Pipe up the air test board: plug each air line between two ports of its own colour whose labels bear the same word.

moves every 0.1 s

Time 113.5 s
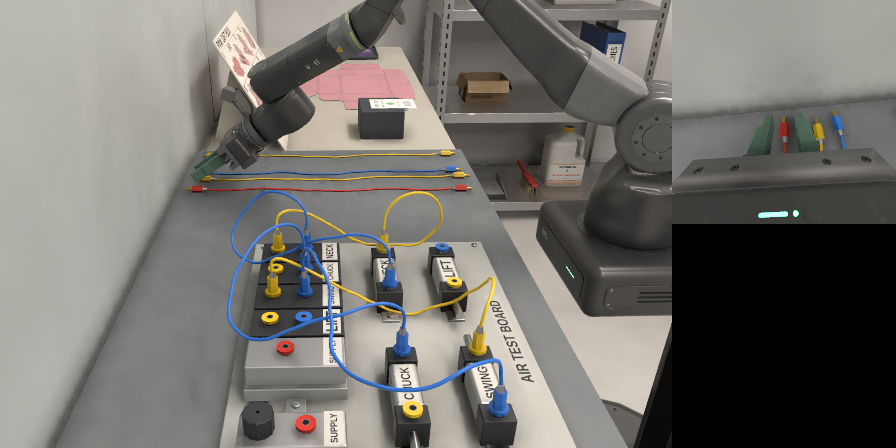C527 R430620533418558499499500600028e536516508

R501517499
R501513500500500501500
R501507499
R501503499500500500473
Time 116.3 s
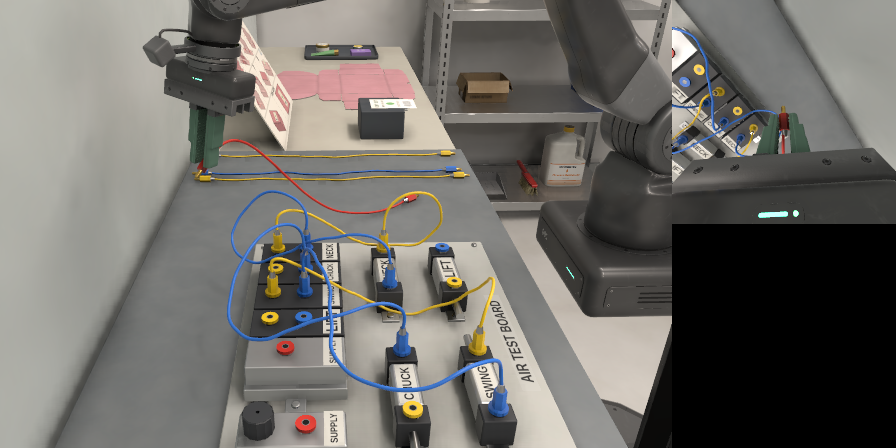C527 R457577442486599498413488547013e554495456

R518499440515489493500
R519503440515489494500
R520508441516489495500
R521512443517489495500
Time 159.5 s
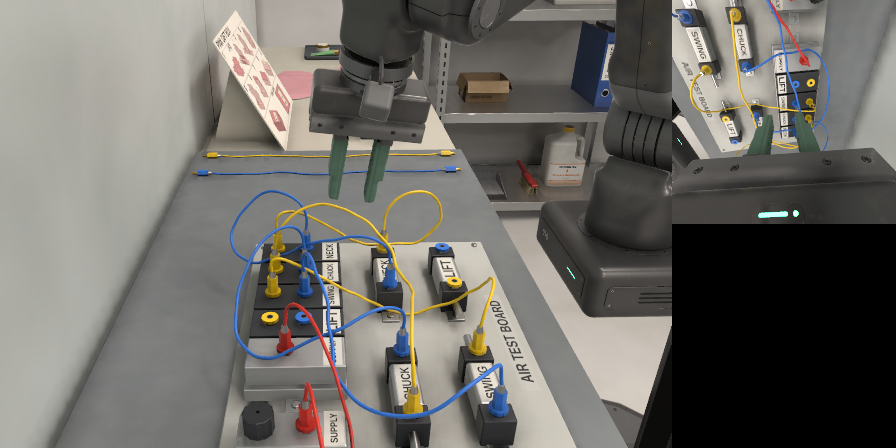C527 R503570406487598515401487496027e585481442

R472507557492513500500
R472509558492513501500
R472510558491513501500
R472510558491513502500
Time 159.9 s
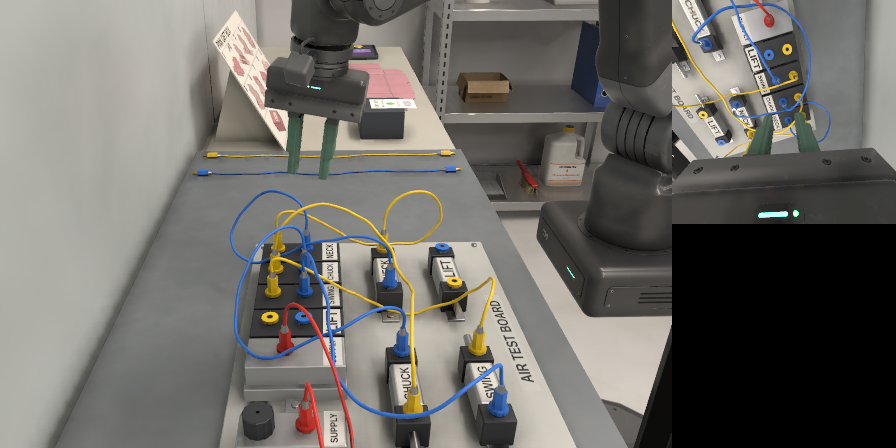C527 R490574430488599504402487517027e579480453

R473510558491513503500
R474511558491513504500
R474512558491513504500
R474513558492513505500
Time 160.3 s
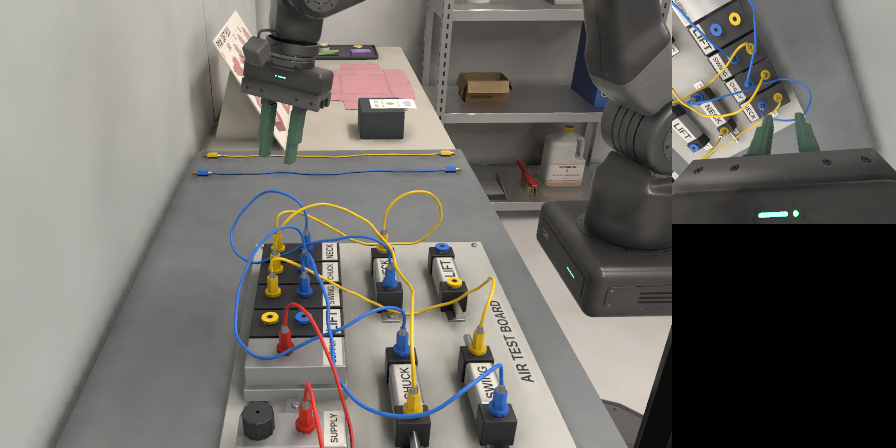C527 R478579455483598494408486538027e573480464

R473513558492514506500
R474513558491514507500
R474515558491514507500
R474515558491514508500
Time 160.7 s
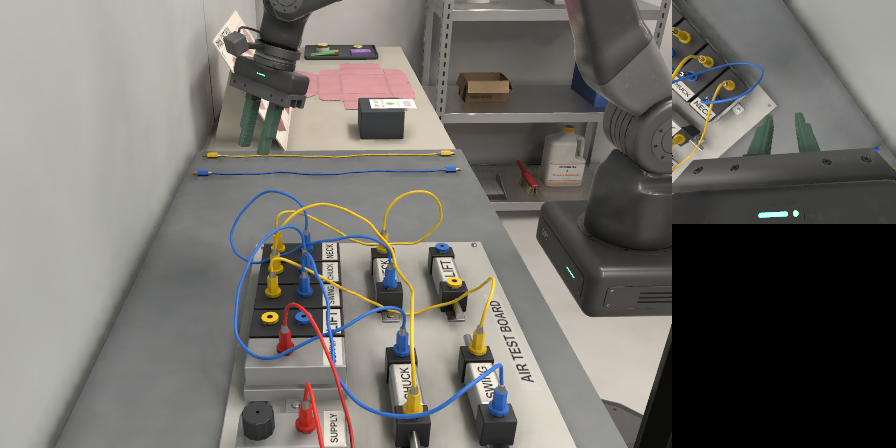C527 R466586480471595485420485558027e565484475

R474515558491515509500
R474516558491515509500
R474517557491515510500
R474518557491516510500
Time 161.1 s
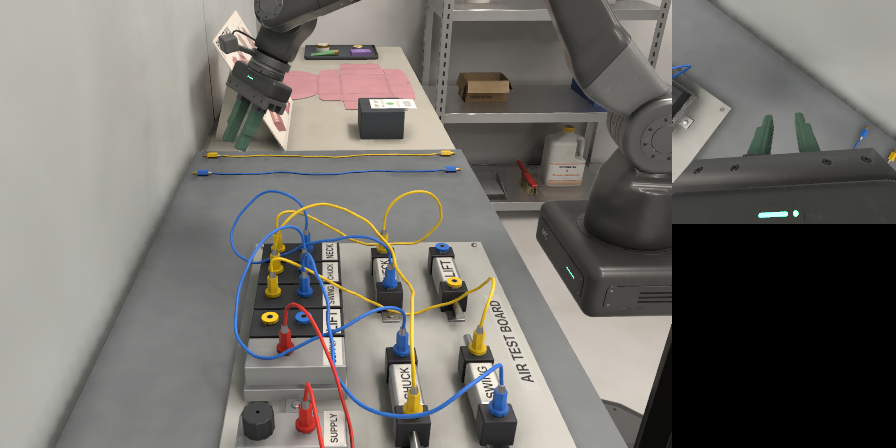C527 R454593506455587481437484576027e556490488

R475518556491516511500
R474519556491517512500
R474520556491517512500
R474521555491518512500
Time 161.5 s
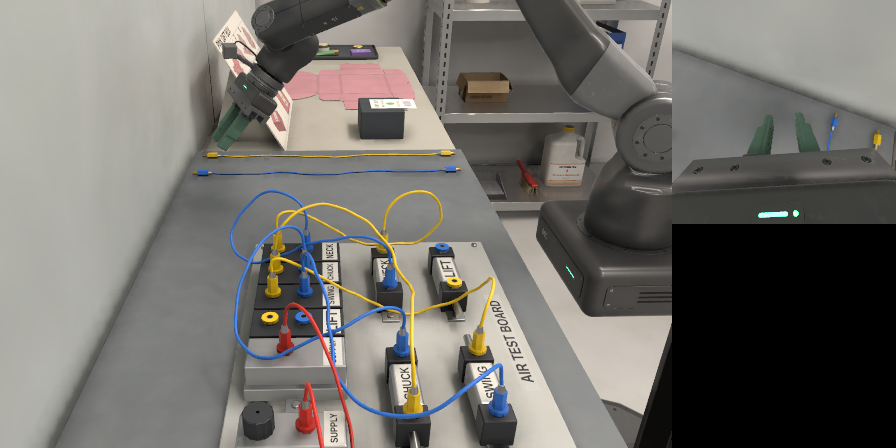C527 R443602530437575483461488591027e548500502

R475522551491518513500
R476522547492518512500
R479522539492516511500
R482522528493514509500
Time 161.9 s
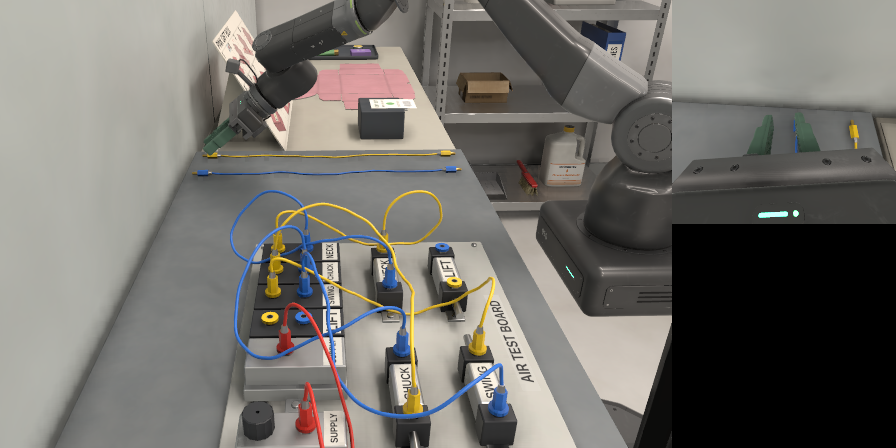C527 R433613550422562492487496599027e541514515

R487519518495510507500
R491515509497507505500
R495509504498504503500
R499504500499502501500
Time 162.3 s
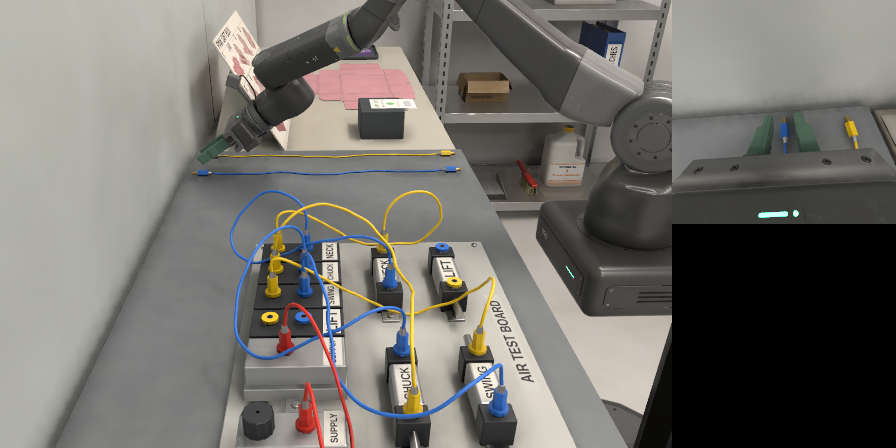C527 R429619554418557497496500600027e537521519

hold
hold
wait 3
R501499497
hold
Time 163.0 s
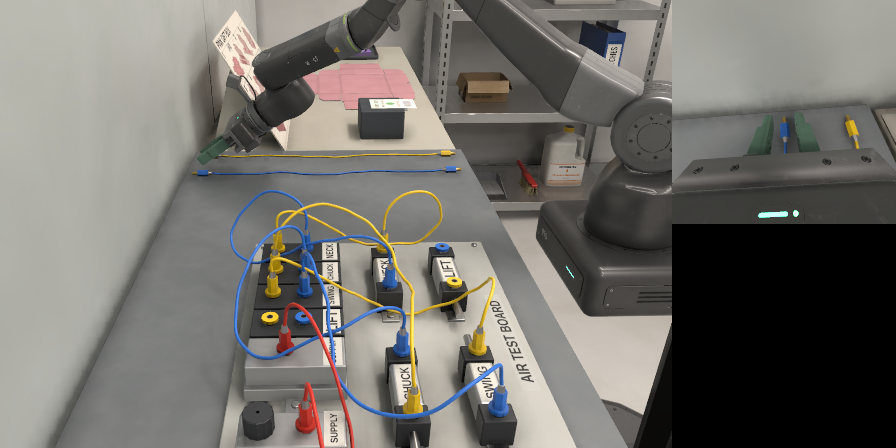C527 R429619554418557497497500600027e537521519

hold
R501498499
hold
R501499499
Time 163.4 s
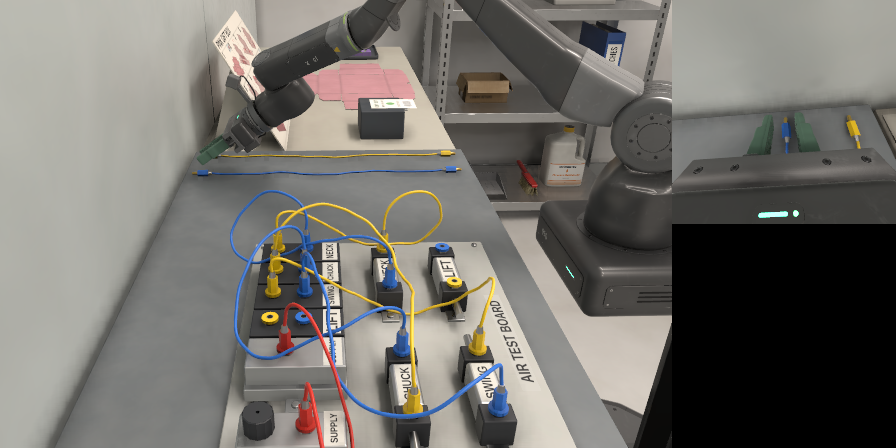C527 R429619553418557497497500600027e537521519

R500507499
R500514500500499500500
R501517500
R501513500
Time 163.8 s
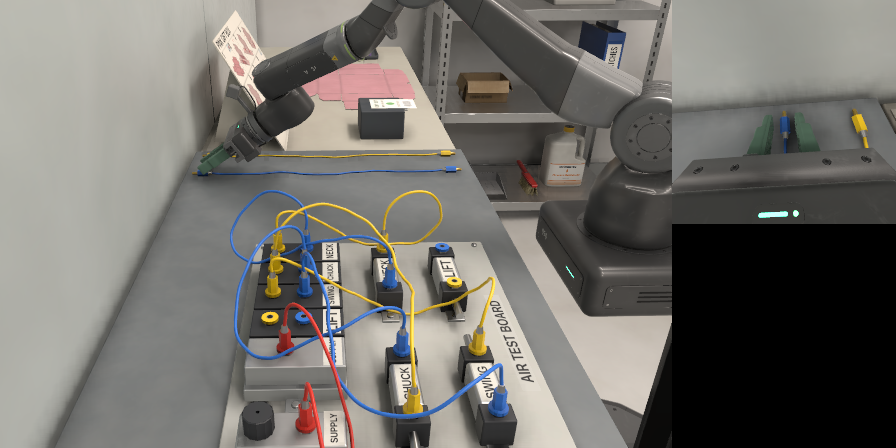C527 R429625554418557496496500600027e536525520

R501508499
R501504499500500500473
hold
hold
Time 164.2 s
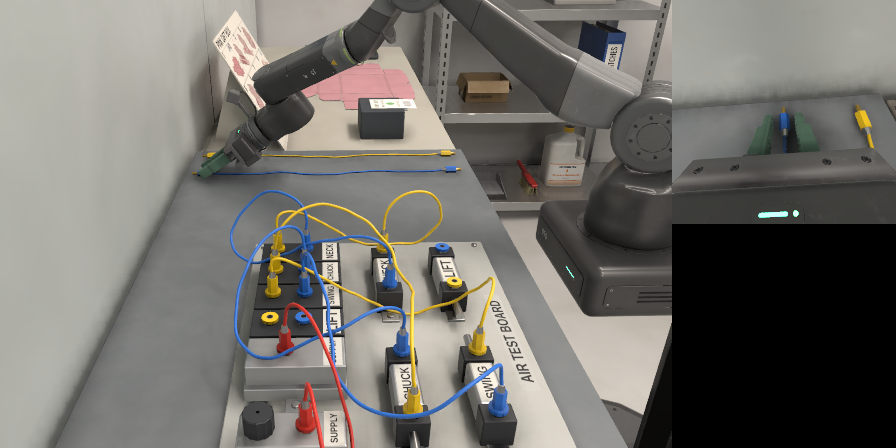C527 R429627554418557496496500600027e535527521

hold
hold
hold
R501497498
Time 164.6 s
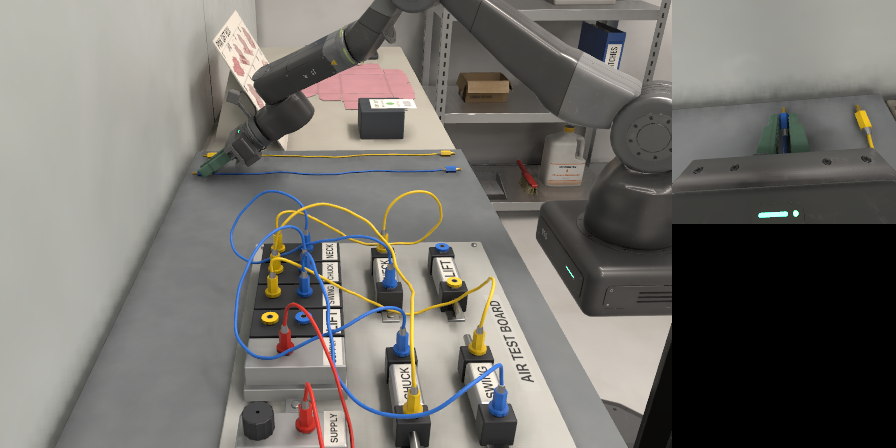C527 R429626554418557496496500600013e535527521

R502487494501498499500
R504475487501495498500
R508465474501491495500
R512460462501487491500
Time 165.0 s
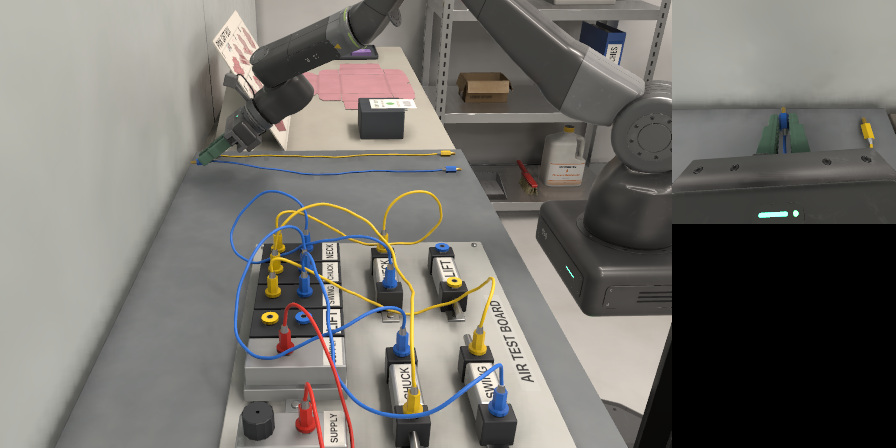C527 R431615546422562489486499599013e538519517

R514459453502485488500
R515462448503485486500
R515465445504485485500
R516467443504486485500
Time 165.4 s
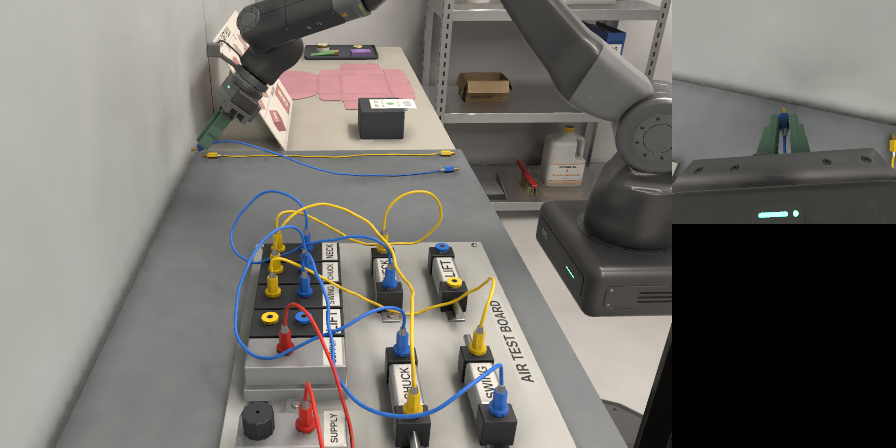C527 R437600524440577477464500593013e543506504

R516469441505487485500
R516471440506488485500
R516474440507489485500
R516476440507489486500
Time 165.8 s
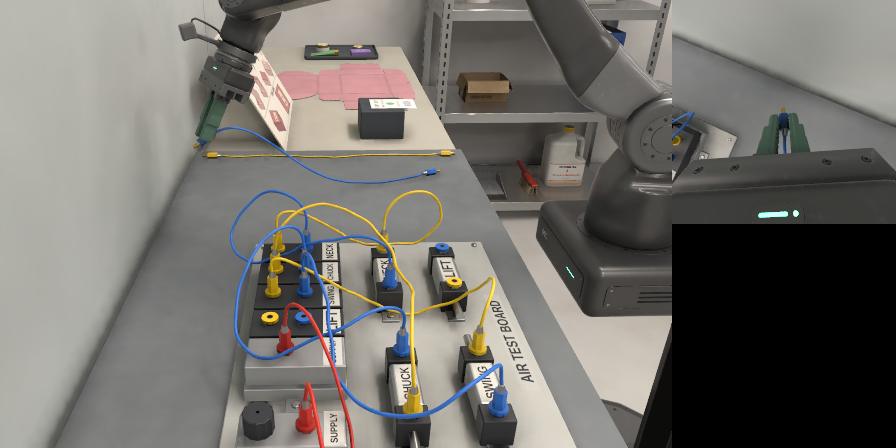C527 R444588498463590477449501586013e547498489

R516479439507490487500
R516482438508491487500
R516485438509491487500
R516488437509492488500
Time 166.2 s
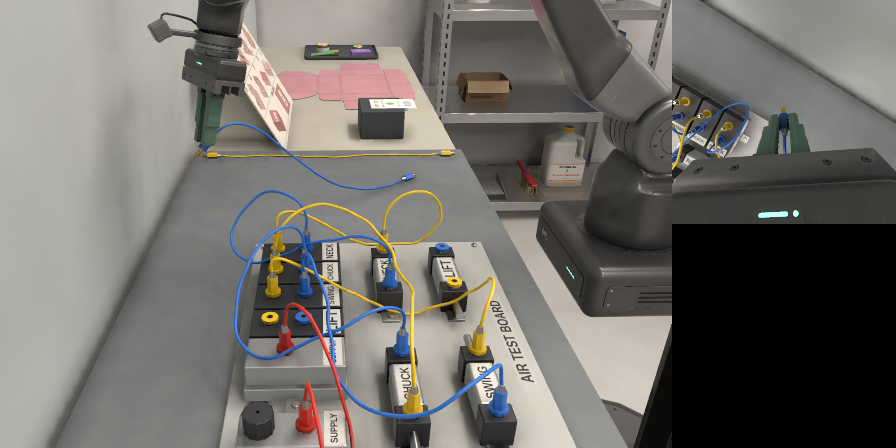C527 R450581472484597485438502578013e549496474

R517492437509492490500
R517495438509492490500
R517498438509493491500
R516502438509493492500
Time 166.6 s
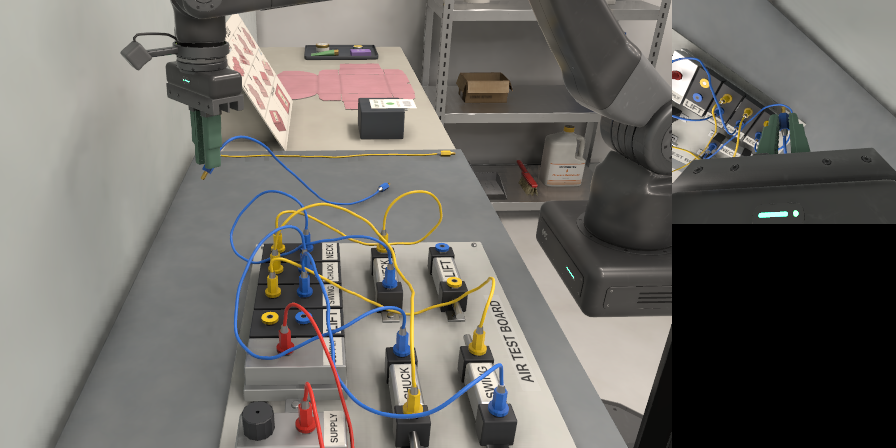C527 R458579444498600498430500571012e549499458

R517506438510493492500
R517509440510494493500
R518514442510494494500
R520519444511494494500
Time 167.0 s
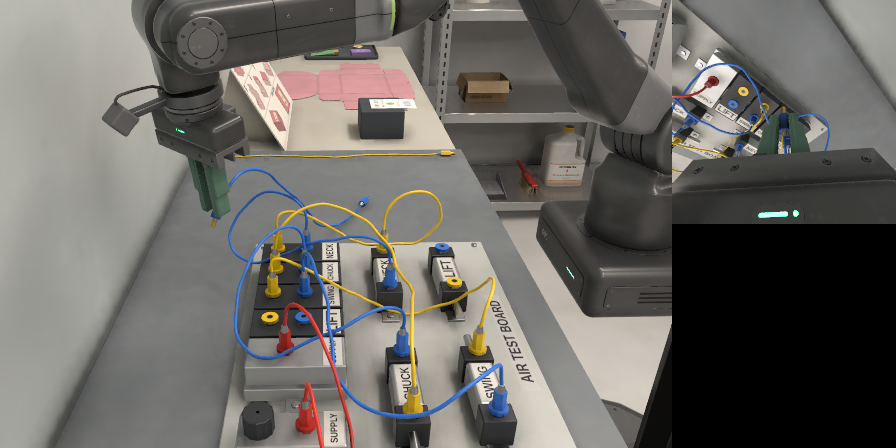C527 R465584418508599514423497564012e547508441

R523526448512494493500
R527531455513494492500
R532534475514495490500
R536534495515497488500
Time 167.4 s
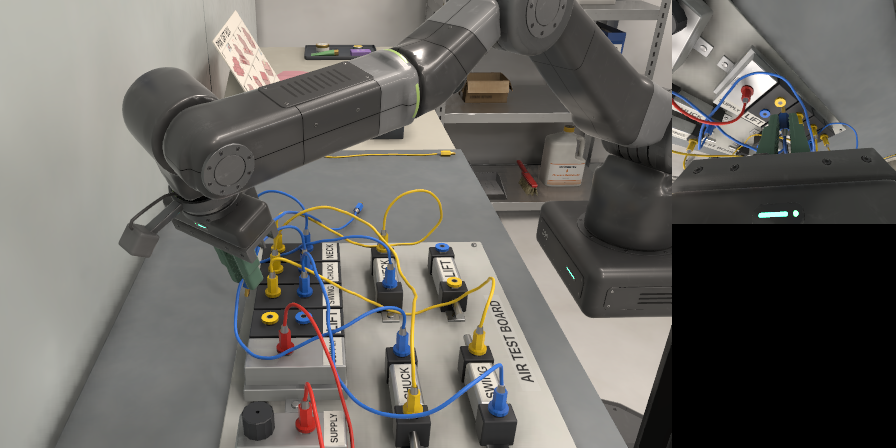C527 R477598403519592535418495556012e547522424

R535525508513499488500
R531514513510501489500
R525506512506501492500
R517504509503501495500
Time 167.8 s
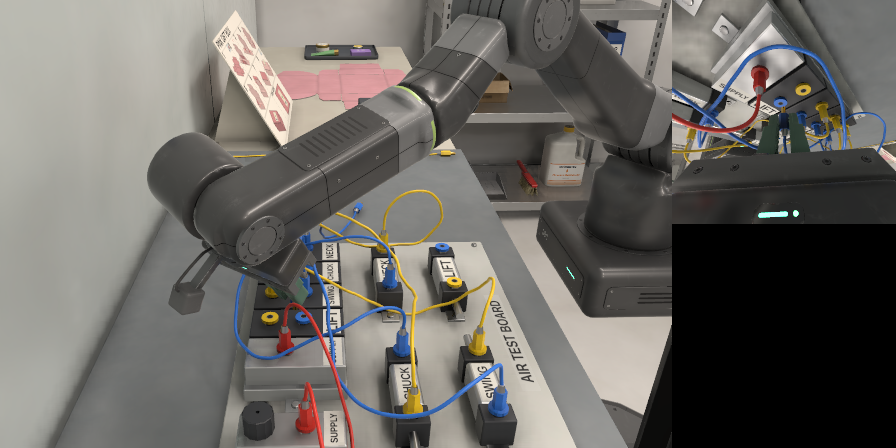C527 R489605407531583547417499556012e547524420

R509501505
R504500502501500499500
R501499501
hold
